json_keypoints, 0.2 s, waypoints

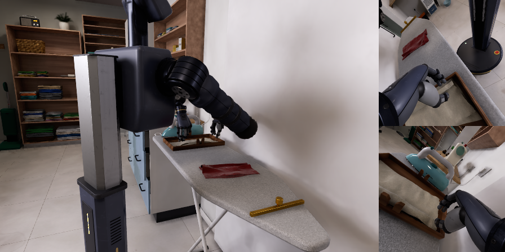R 625 47 943, 11 22 -97, 40 88 25, 24, tips 15 28 124, 24 66 125, 7 67 125, -10 41 63, -22 40 58. L 415 141 944, 10 22 -97, 40 88 24, 24, tips 15 -27 124, 23 -67 125, 6 -66 125, -10 -40 65, -22 -40 57. Base. Camera -437 -691 1289, 73 65 -23, 67 -74 3
{"right": {"points": [612.4, 20.6, 1059.0, 616.4, 27.8, 937.3, 633.9, 66.5, 948.1], "thumb": [15.2, 27.6, 124.1], "index": [23.7, 66.5, 125.4], "middle": [6.5, 66.5, 125.3], "ring": [-9.9, 41.0, 63.3], "little": [-21.6, 39.6, 57.6]}, "left": {"points": [402.8, 114.5, 1060.8, 423.7, 160.7, 949.8, 406.1, 121.5, 939.1], "thumb": [14.8, -27.2, 123.9], "index": [23.2, -66.6, 125.5], "middle": [6.2, -66.5, 125.1], "ring": [-9.8, -40.2, 65.2], "little": [-21.6, -39.6, 57.1]}, "base": [0.0, 0.0, 0.000]}

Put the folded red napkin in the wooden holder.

{"right": {"points": [604.8, 4.7, 1092.0, 602.9, 1.4, 970.1, 620.7, 40.6, 976.5], "thumb": [15.1, 26.9, 124.3], "index": [23.7, 66.6, 125.3], "middle": [6.6, 66.3, 125.3], "ring": [-9.9, 41.0, 65.2], "little": [-21.0, 39.1, 58.7]}, "left": {"points": [394.9, 98.5, 1093.6, 410.9, 134.4, 978.2, 393.4, 95.3, 971.7], "thumb": [15.1, -26.9, 124.0], "index": [23.2, -65.6, 125.4], "middle": [6.1, -66.4, 125.1], "ring": [-9.8, -40.3, 65.8], "little": [-21.6, -39.8, 58.6]}}
